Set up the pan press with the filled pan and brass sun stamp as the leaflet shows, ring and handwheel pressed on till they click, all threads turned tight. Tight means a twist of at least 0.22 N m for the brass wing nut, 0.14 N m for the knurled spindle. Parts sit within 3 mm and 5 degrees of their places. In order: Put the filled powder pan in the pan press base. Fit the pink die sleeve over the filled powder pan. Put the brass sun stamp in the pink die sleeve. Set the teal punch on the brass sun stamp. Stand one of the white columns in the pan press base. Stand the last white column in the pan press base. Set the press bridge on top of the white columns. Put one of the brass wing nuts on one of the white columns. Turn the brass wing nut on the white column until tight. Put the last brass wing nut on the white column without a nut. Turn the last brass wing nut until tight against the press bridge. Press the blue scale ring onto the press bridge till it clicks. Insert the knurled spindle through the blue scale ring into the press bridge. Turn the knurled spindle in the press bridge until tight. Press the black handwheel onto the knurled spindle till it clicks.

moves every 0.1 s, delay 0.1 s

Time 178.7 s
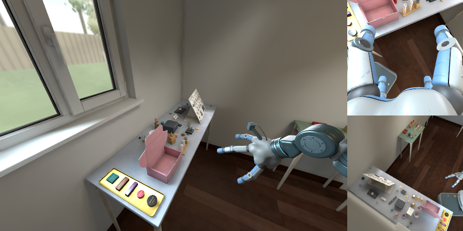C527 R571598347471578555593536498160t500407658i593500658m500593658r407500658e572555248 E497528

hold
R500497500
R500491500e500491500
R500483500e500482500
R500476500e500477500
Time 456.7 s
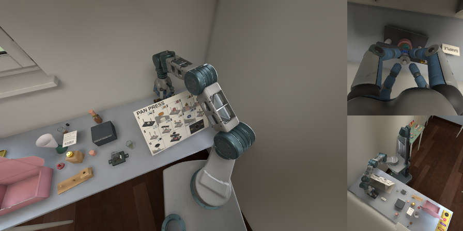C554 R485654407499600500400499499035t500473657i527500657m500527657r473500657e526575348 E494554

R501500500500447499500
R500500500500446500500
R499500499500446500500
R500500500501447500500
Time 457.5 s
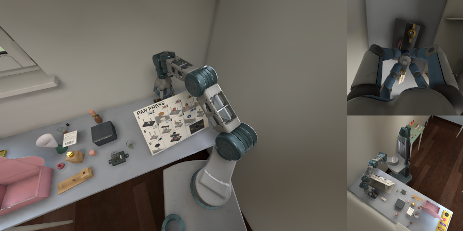C554 R485654407500600500499500400035t500473657i527500657m500527657r473500657e527577348 E494554

R500499500500468500500
R500500500500487500500
R500500500
hold
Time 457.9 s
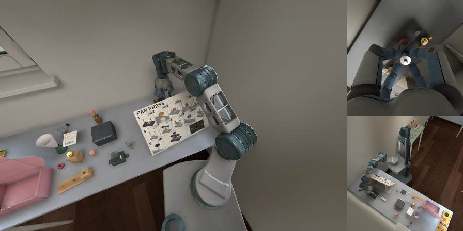C554 R485654407500600500538500407035t500473657i527500657m500527657r473500657e527577348 E494554

hold
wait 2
R500501500
hold
R500501500
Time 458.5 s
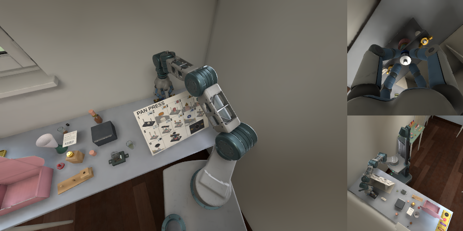C554 R485654407500600500537500407035t500473657i527500657m500527657r473500657e526577349 E494554

hold
hold
R500501500500502500500t500504500i495500500m500495500r505500500
R500501500500504500500
R500501500500504500500t500504500i495500500m500495500
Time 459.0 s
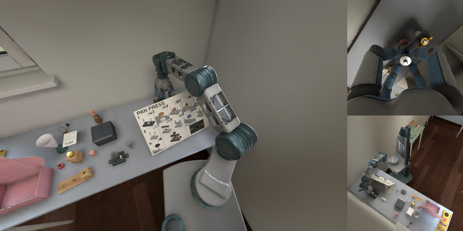C554 R485654407500600500535500406029t500476657i524500657m500524657r476500657e526577349 E494554

R500500500500507500500t500504500i495500500m500495500r505500500
R500500500500525500500t500504500i499500500m500495500r505500500e501501499
R500500500500545500500t500504500m500500499r505500500
R500500500500554500500t500502499i494500497m500495497r504500498
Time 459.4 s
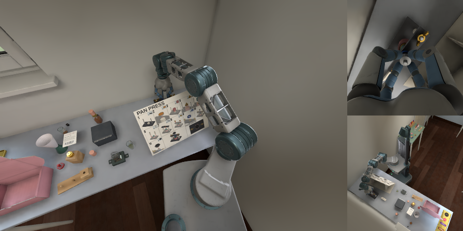C554 R485654407500600500500500400024t500479658i523500658m500522658r479500658e526577349 E494554

R500500500500556500500t500506496i486500494m500487494r511500494e500501500
R500500500500557500500t500511494i480500490m500481491r516500491
R500499500500557500500i480500490r517500491
R500499500500557500500
